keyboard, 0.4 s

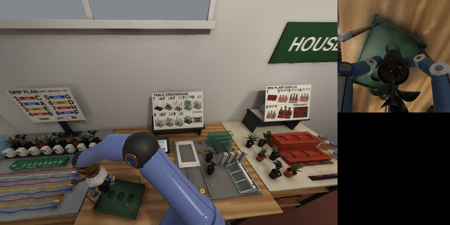R -345 673 262, 1 100 0, 19 0 98, 40, tips 0 -30 146, 25 14 147, -22 13 147. Base. Camera 805, 0 58 81, 100 0 0

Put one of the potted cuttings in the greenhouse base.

> f31 x15
